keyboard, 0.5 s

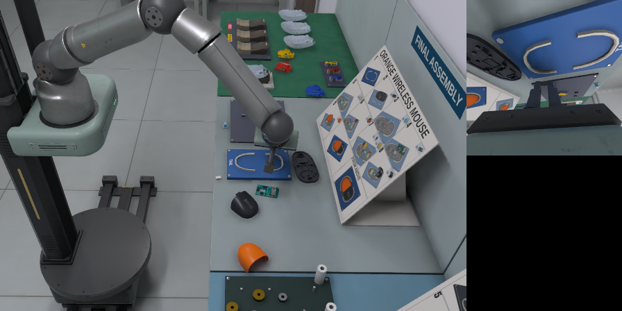R 139 801 951, 10 78 62, -99 0 16, 12. Base. Camera 1648, 2 66 75, 100 -2 0

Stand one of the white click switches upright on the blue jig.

> d12 f14 w5 i8 e4 l2 x3
